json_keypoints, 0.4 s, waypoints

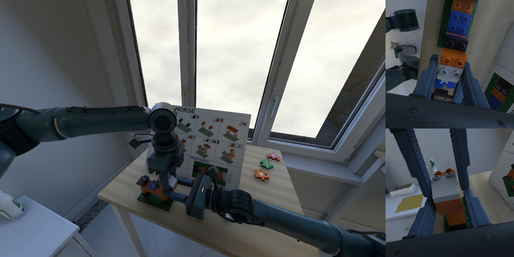R 391 86 89, 29 95 -7, 96 -29 -1, 41. L 393 89 118, -2 1 -100, 96 -29 -2, 36. Base. Camera 120 4 448, 88 4 -48, 4 -100 0
{"right": {"points": [356.7, -28.9, 97.8, 362.2, 94.5, 89.4, 420.2, 76.9, 88.7]}, "left": {"points": [395.2, 87.4, 238.0, 419.4, 80.8, 117.4, 366.0, 97.0, 118.7]}, "base": [0.0, 0.0, 0.000]}

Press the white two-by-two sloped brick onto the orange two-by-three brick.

{"right": {"points": [353.6, -38.6, 98.2, 356.5, 85.5, 89.7, 419.7, 66.5, 89.1]}, "left": {"points": [394.7, 87.7, 249.5, 423.9, 79.5, 128.9, 361.1, 98.5, 130.2]}, "base": [0.1, 0.0, 0.000]}
